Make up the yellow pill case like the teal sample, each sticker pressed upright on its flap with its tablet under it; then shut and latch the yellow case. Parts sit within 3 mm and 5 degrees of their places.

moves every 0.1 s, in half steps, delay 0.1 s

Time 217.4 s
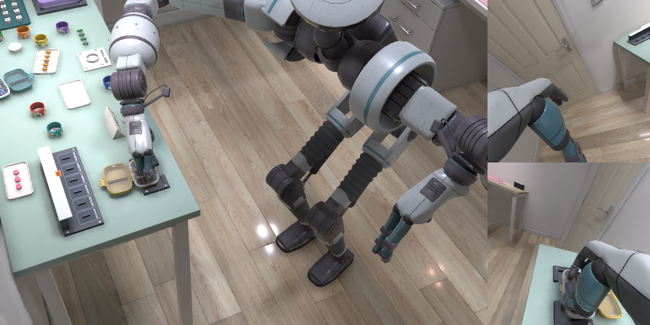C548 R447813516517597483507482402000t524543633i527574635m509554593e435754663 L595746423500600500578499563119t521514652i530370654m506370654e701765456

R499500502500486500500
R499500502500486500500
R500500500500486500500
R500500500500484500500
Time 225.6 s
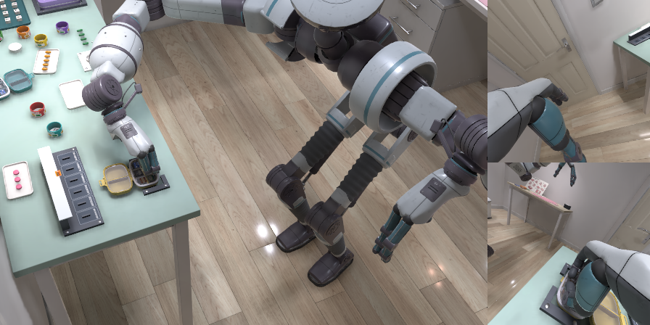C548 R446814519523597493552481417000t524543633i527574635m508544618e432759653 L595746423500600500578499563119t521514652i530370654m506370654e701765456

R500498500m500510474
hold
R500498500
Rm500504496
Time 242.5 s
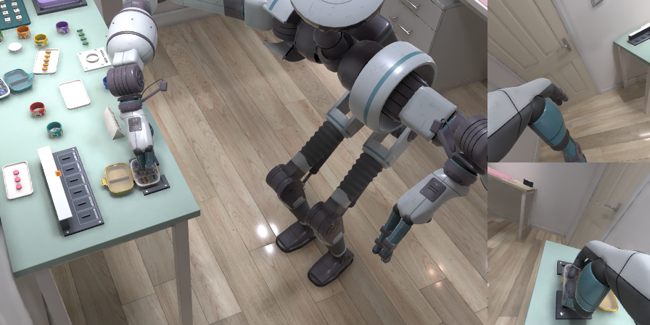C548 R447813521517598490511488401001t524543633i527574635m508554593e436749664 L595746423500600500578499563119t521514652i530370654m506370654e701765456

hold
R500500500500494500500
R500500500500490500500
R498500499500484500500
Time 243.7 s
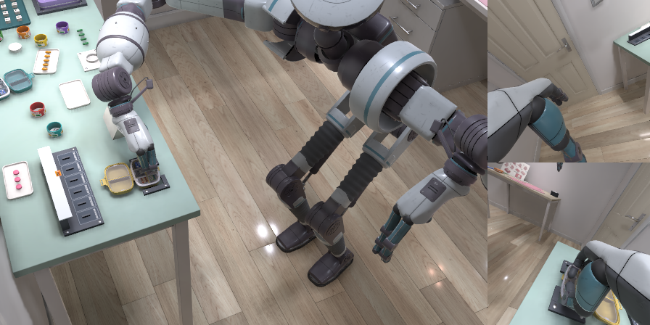C548 R446813522519598495540488409001t524543633i527574635m508554593e433752658 L595746423500600500578499563119t521514652i530370654m506370654e701765456

R498500499502480501500
R498500499502480499500
R498502501500480500500e492496477
R498502501500478500500
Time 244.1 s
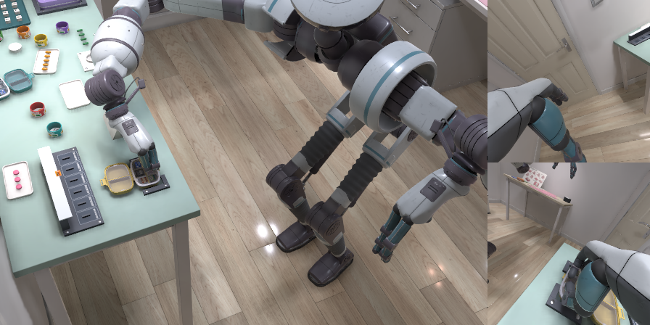C548 R446813522520598499553488416001t524543633i527574635m508554593e431753653 L595746423500600500578499563119t521514652i530370654m506370654e701765456

R498500501500478500500
R498498499502478501500
R496500499502480501500
R498500499500480500500
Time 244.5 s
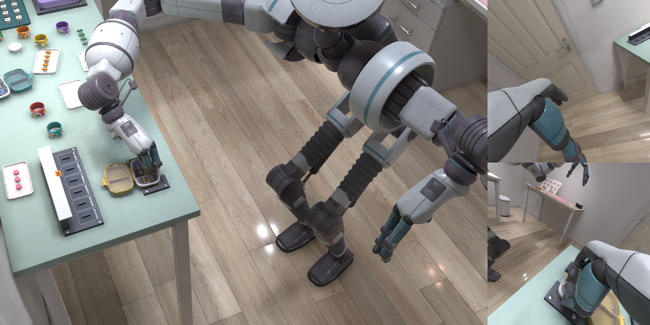C548 R445813523519598502565488425001t524543633i527574635m508554593e430753648 L595746423500600500578499563119t521514652i530370654m506370654e701765456

R498502501500480500500
R498500501500480500500
R496500499502480501500
R500500492502484501500
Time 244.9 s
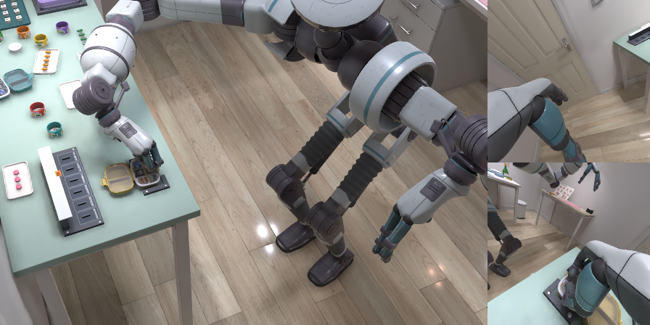C548 R444813523519598504575488435001t524543633i527574635m508554593e429754643 L595746423500600500578499563119t521514652i530370654m506370654e701765456

R502500486
R504500485500500500500
R504500486500506500500
R504500493500512500500
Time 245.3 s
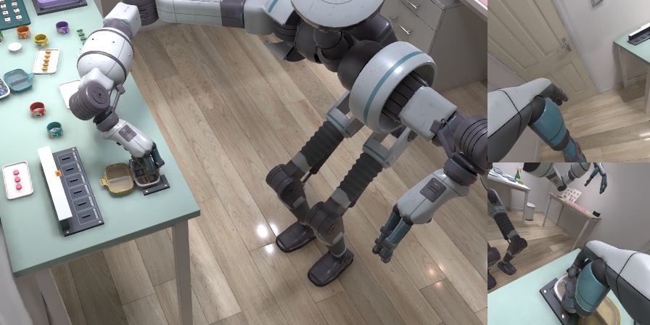C548 R445813520519598505578489438001t524543633i527574635m508554593e428755640 L595746423501600500578499563119t521514652i530370654m506370654e701765456

R503500497500516500500e504492518
R502500499500520500500
R500500500500522500500
R502502501500522500500
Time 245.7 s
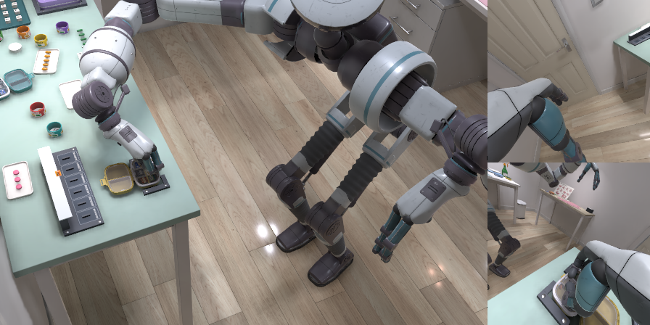C548 R445813519519598504572489431001t524543633i527574635m508554593e428754642 L595746423500600500578499563119t521514652i530370654m506370654e701765456

R502500501498520499500
R502500499498520499500
R502500501498522499500
R502500501500522500500
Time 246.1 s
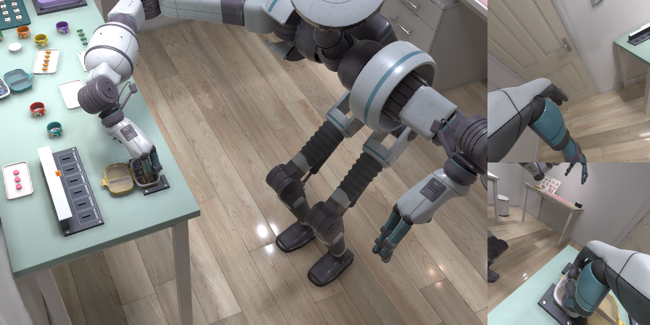C548 R446813519520598500559489420001t524543633i527574635m508554593e430754649 L595746423500600500578499563119t521514652i530370654m506370654e701765456

R502500501500520500500e506488524
R502500499500520500500
R502500499500520500500
R502500499500520500500
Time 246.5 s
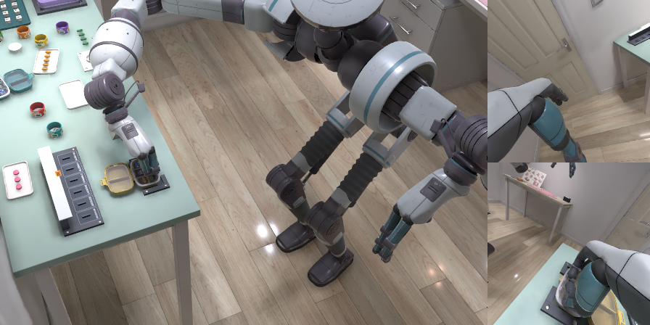C548 R446813519520598498547489412001t524543633i527574635m508554593e431752653 L595746423500600500578499563119t521514652i530370654m506370654e701765456

R502500501498522499500
R500500500498522499500
R502500501500520500500
R502498499500514500500
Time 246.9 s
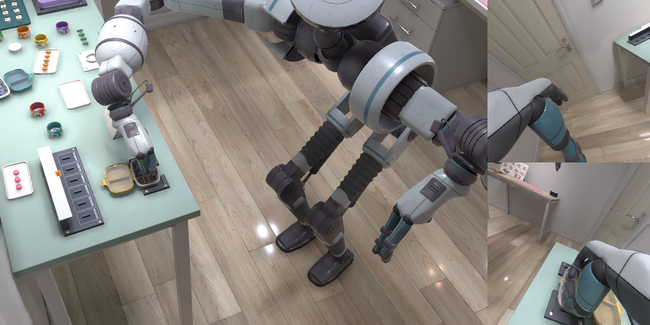C548 R446813519519598495533488406001t524543633i527574635m508554593e433751657 L595746423500600500578499563119t521514652i530370654m506370654e701765456

hold
R500500500
hold
R498500499500502500500
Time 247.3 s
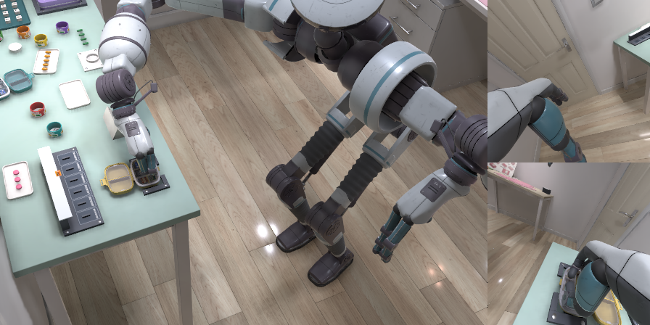C548 R447813518519598494529489405001t524543633i527574635m508554593e433751658 L595746423500600500578499563119t521514652i530370654m506370654e701765456

R500500500
hold
hold
hold
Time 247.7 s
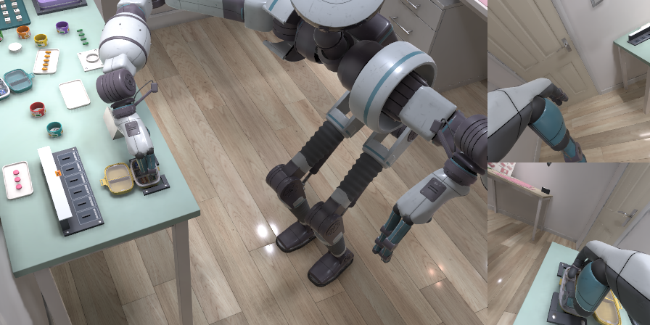C548 R447813518519598494528488405001t524543633i527574635m508554593e433751658 L595746423500600500578499563119t521514652i530370654m506370654e701765456

hold
hold
R500500500500504500500
R498502499500508500500
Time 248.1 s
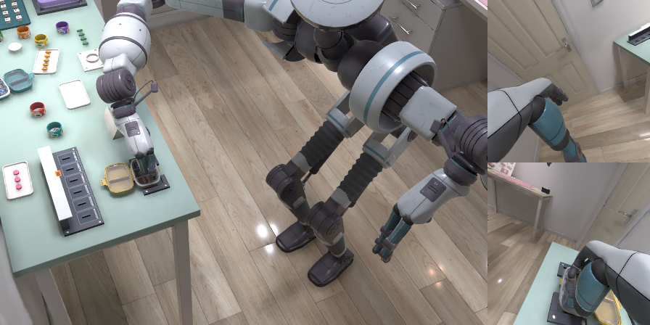C548 R447813518519598494528489405001t524543633i527574635m508554593e433751658 L595746423500600500578499563119t521514652i530370654m506370654e701765456

R498502501500510500500
R499500502500512500500
R500500500499514502500
R500500500500514500500
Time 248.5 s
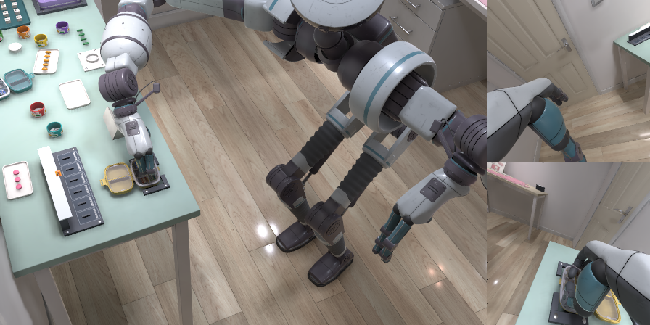C548 R446813519518598492520489403001t524543633i527574635m508554593e434750660 L595746423500600500578499563119t521514652i530370654m506370654e701765456

R500502500500514500500e503490511
R499502502500514500500
R499502502499514502500
R498500501498514499500
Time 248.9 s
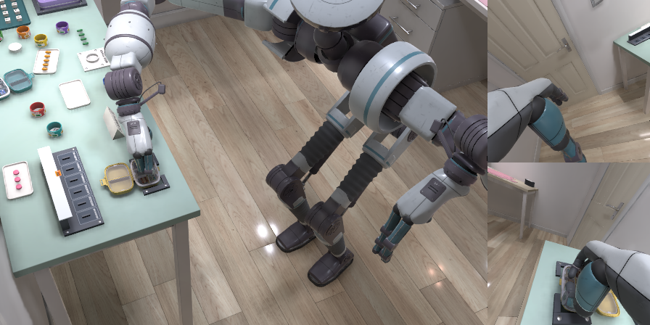C548 R446813519517598491510489401001t524543633i527574635m508554593e434749662 L595746423500600500578499563119t521514652i530370654m506370654e701765456

R500502500500514500500
R500502500500512500500
R500502500500510500500
R499500502500506500500
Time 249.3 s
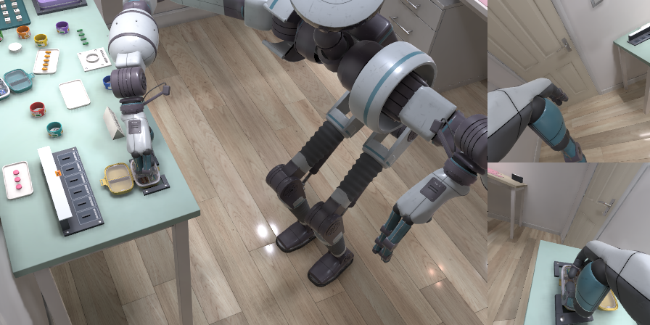C548 R446814519516598489501488401001t524543633i527574635m508554593e435748663 L595746423500600500578499563119t521514652i530370654m506370654e701765456

hold
hold
hold
hold
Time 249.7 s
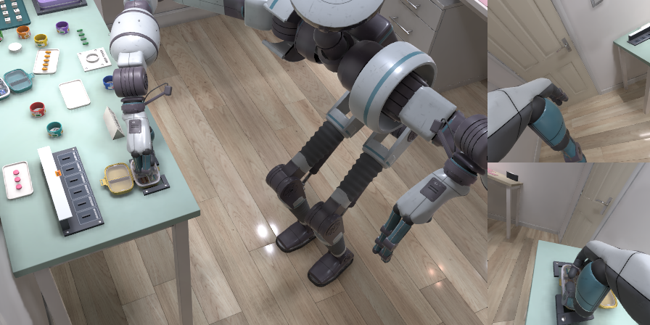C548 R446814519516598489499489401001t524543633i527574635m508554593e435748664 L595746423500600500578499563119t521514652i530370654m506370654e701765456

hold
R498500499498500499500t500503500i500497500
R498500499496500501500t500502499i500498499m500500499
R498500501496498501500t500501500i500499500m500500501
R499500502496498501500i500499500m500500501
R499500502496498499500t500501500i500498500m500500498
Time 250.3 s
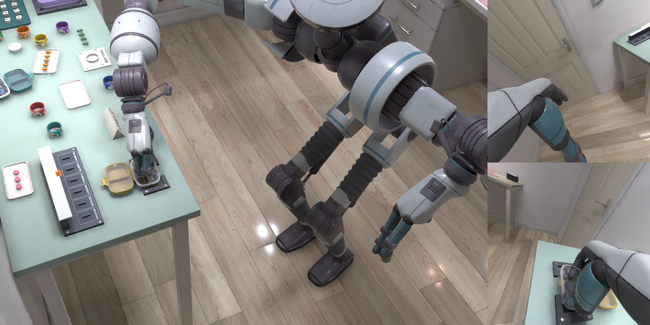C548 R445813519516598486500486401000t524545633i527572635m508554593e436749665 L595746423500600500578499563119t521514652i530370654m506370654e701765456

Rt500499500i500500501m500501500
R500500500498500499500t500502499i500498499m500500499
Rt500500501i500499500m500500501
Rt500501500i500498499
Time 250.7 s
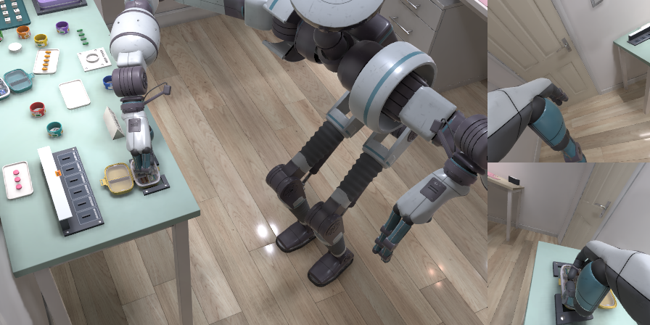C548 R445813519516597485500484401000t524545632i527571635m508555592e436749666 L595746423500600500578499563119t521514652i530370654m506370654e701765456

Rt500500501i500500501m500500501
hold
Ri500501500
hold
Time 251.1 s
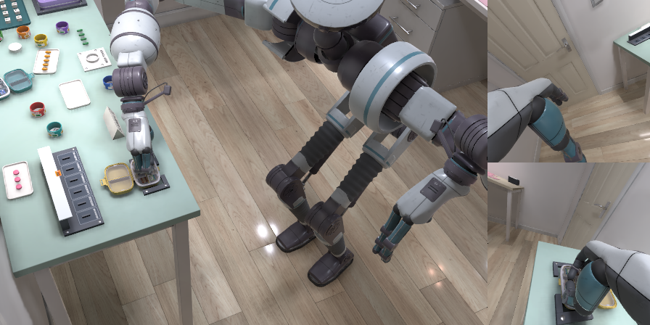C548 R446813519516597485500484401000t524545633i527571636m508554593e436749666 L595746423500600500578499563119t521514652i530370654m506370654e701765456

hold
hold
R500500500502500501500
R500500500504500499500
R500500500506500500500
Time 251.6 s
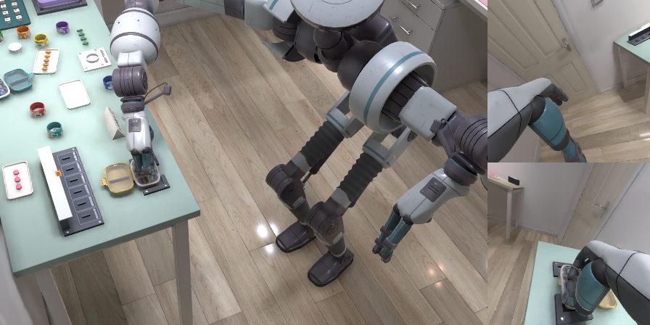C548 R445813519516598485500485401000t524545633i527571635m508554593e436749665 L595746423500600500578499563119t521514652i530370654m506370654e701765456

R500502500508500500500
R500502500508500500500
R500502500506500500500
R501500498506500500500
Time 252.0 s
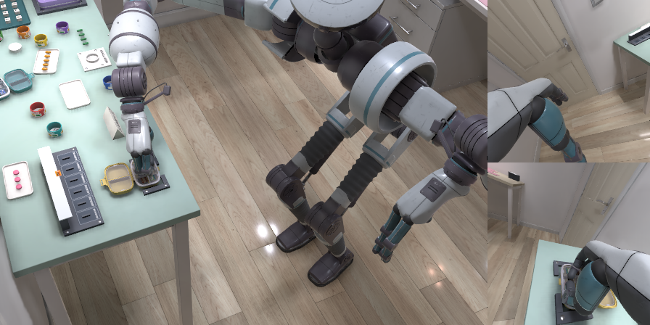C548 R446814519516598490500490400000t524546633i527571635m508554593e435748663 L595746423500600500578499563119t521514652i530370654m506370654e701765456

R501500498506500500500
R501500498508500502500
R498502499508500502500
R498500499506500500500e495486488
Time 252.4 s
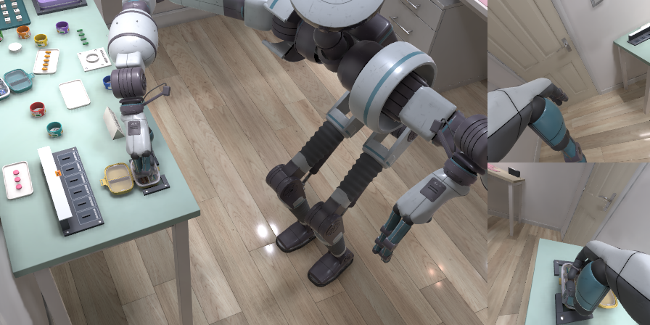C548 R446814519516599495500495400000t524546633i527571635m508554593e434748660 L595746423501600500578499563119t521514652i530370654m506370654e701765456

R498500499506500500500e495490486
R501500498506500500500e495490488
R502502499508500500500e494496484
R502502501508500500500
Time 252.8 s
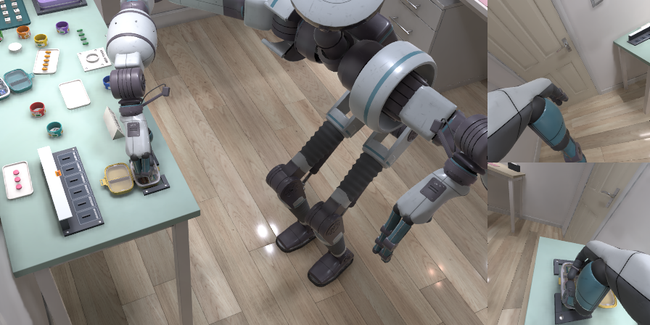C548 R445814519516599499500499400000t524546633i527571635m508554593e433746658 L595746423501600500578499563119t521514652i530370654m506370654e701765456

R500500500506500500500
R500502500506500500500
hold
R500502500504500501500
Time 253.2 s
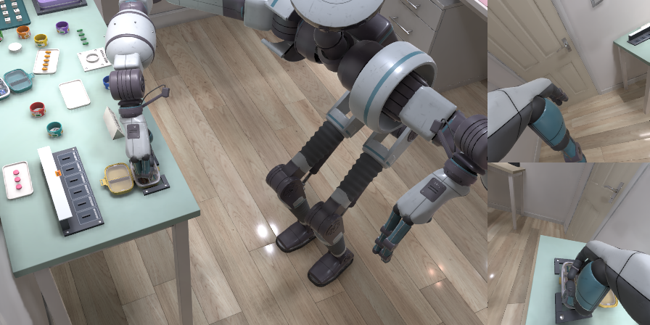C548 R446814519516599504500504400000t524546633i527571635m508554593e432745656 L595746423500600500578499563119t521514652i530370654m506370654e701765456

hold
R500500500
Ri500500501
hold
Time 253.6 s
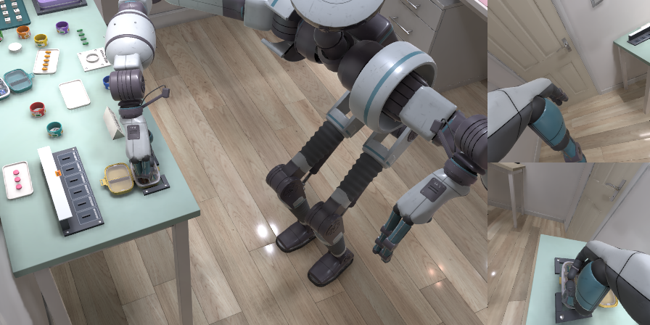C548 R446814519516599505500505400000t524546633i527571635m508554593e432745655 L595746423500600500578499563119t521514652i530370654m506370654e701765456

hold
hold
R500502500t500496499i499504500
R499502502i499505500
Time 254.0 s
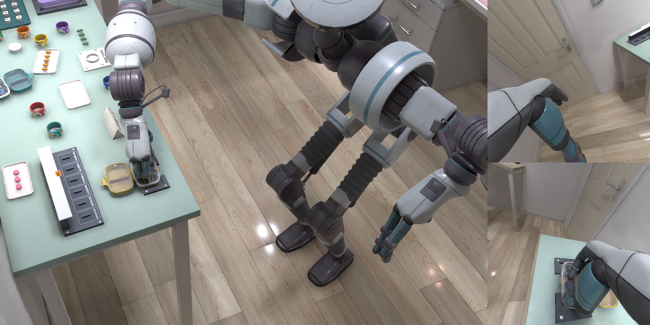C548 R446814519516599505500505400000t524545633i527571635m508554593e432745655 L595746423500600500578499563119t521514652i530370654m506370654e701765456

Rt500495499i499505500
Ri499504501
Rt500499501
Rt500501501
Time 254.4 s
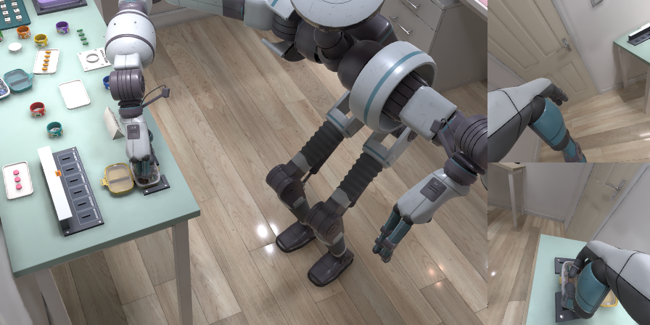C548 R446814520516599505500505400003t524542633i527575635m508554593e432745656 L595746423500600500578499563119t521514652i530370654m506370654e701765456

R500502500
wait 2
R500494500
R500488500i499501501
R500488500i500500501
Ri500498500
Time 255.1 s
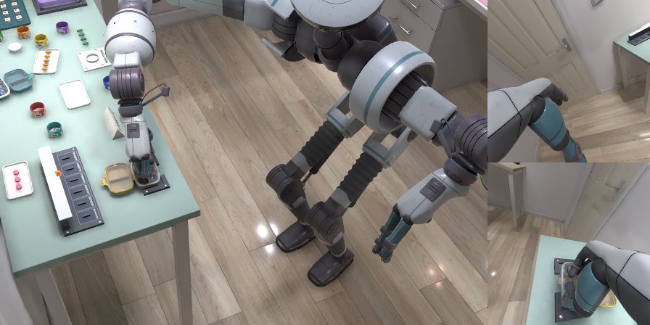C548 R445813520516599505500505400003t524542633i526576636m508554593e432745656 L595746423500600500578499563119t521514652i530370654m506370654e701765456

hold
hold
R502488501t500496500i500503499
R500478500500498500500t500493500i499507499
R488472499497496503500
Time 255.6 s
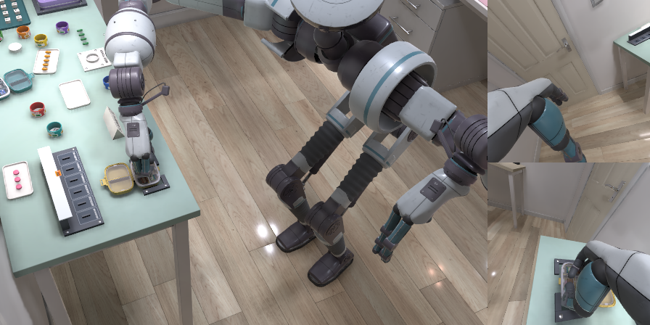C548 R446811520516599505500505400004t524540633i526576635m508554593e432744656 L595746423500600500578499563119t521514652i530370654m506370654e701765456

R470476496497492505500
R440480492493486511500
R416486490490480514500e498498493
R400486488490476516500e495498486
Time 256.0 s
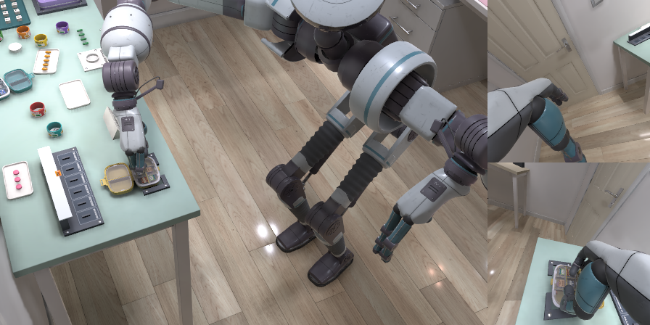C548 R437806519510599503508502400012t524535633i526582635m508554593e432744656 L595746423500600500578499563119t521514652i530370654m506370654e701765456

R396484487489476518500e494502484
R396484487489476520500e493506480
R395486489489476520500e492508475
R394484486489476520500e491508471
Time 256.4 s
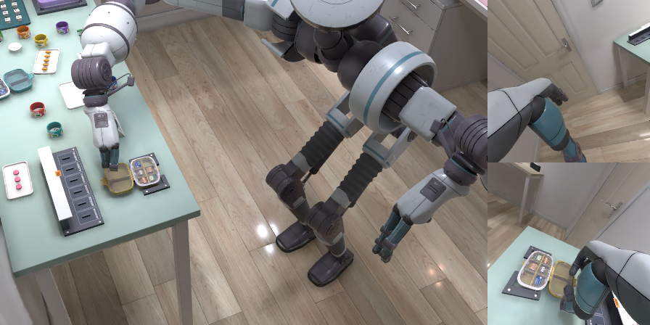C548 R418804516500600497523497403013t524535633i526582635m508554593e431744653 L595746423500600500578499563119t521514652i530370654m506370654e701765456

R396490485491478518500e489512464
R402492478493486513500e487510455
R411498476497494505500e485506446
R433500478
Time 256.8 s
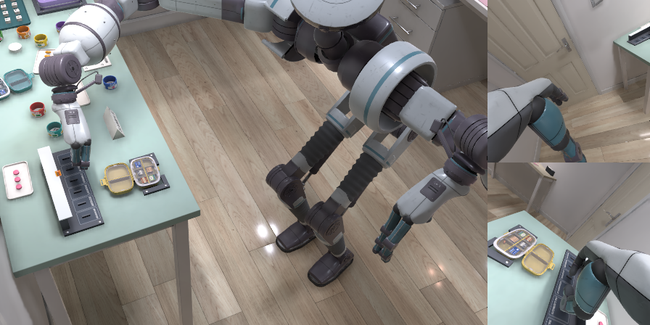C548 R395801512490599489538493408013t524535633i526582635m508554593e428746643 L595746423500600500578499563119t521514652i530370654m506370654e701765456

R458502487
R481500495
hold
hold
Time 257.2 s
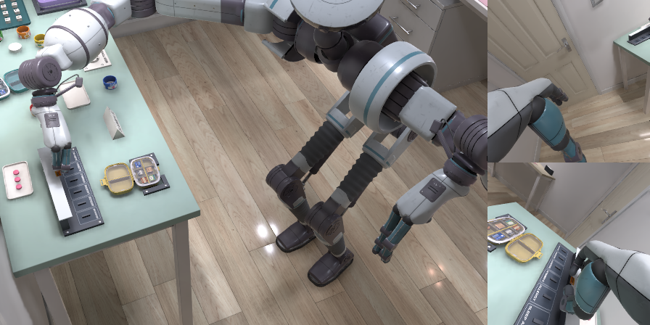C548 R387802510490599489538493408013t524535633i526582635m508554593e427747639 L595746423501600500578499563119t521514652i530370654m506370654e701765456

hold
hold
R504506486t500501500
R507512475t500504499i500497499m500500499
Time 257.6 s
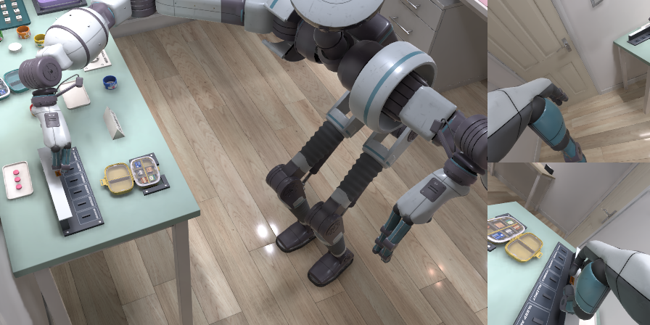C548 R387802509489599489538493408012t524535633i526582635m508554593e427747639 L595746423500600500578499563119t521514652i530370654m506370654e701765456

R503518472t500502500i500499500m500500501
R497518479t500501500i500499500m500500499
R493514488t501504498i501495498m500500497
R491508494t501509496i502491496m500499496
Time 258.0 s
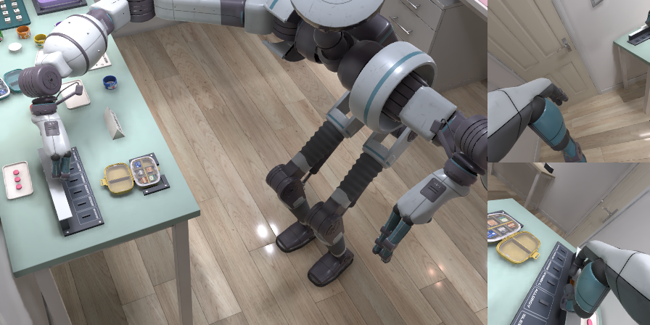C548 R387805504490599489538494408009t524538633i526579635m508554592e426749634 L595746423501600500578499563119t521514652i530370654m506370654e701765456

R492504498t501509496m500500496
Rt499497501i499502502m500500503
Rt499494503i499506504
Rt498493504i498507504m500500503
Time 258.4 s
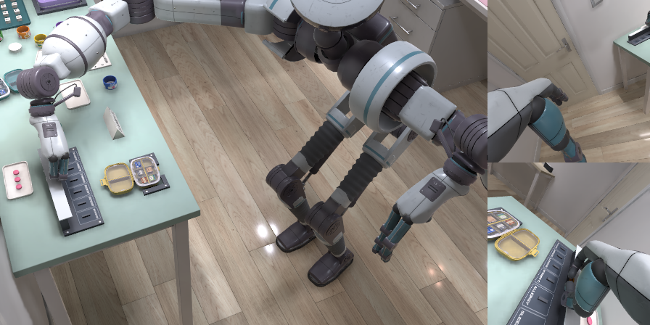C548 R386806504490599489538493408004t525540632i527575633m509554592e426749634 L595746423500600500578499563119t521514652i530370654m506370654e701765456

Rt499494502i499505502m500500501
R500502500t499496501
Rt499502500i500498500
Rt500505500i501495500
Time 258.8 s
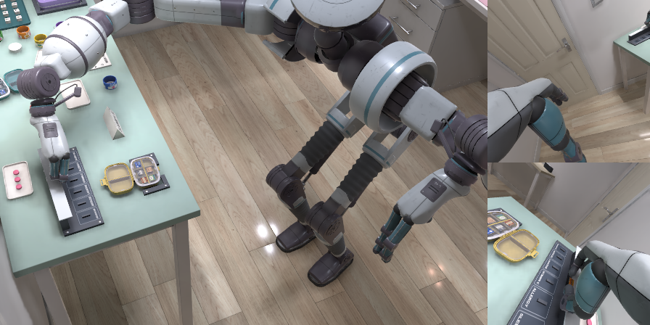C548 R386805504489599489538494408010t524536633i526580635m509554593e426749634 L595746423500600500578499563119t521514652i530370654m506370654e701765456

Rt500504500
Rt500504500i500499500
hold
hold
